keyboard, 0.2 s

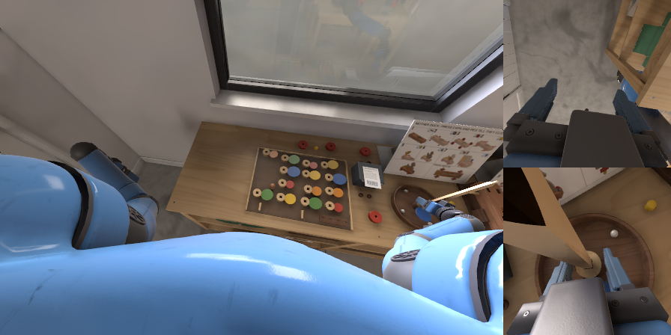R 825 777 228, 34 74 58, 86 0 -51, 53. L -605 732 340, 0 100 0, 99 0 -15, 94. Base. Camera 1650, 0 88 48, 100 0 0

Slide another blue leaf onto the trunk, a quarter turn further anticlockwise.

R> a6 r13 s8
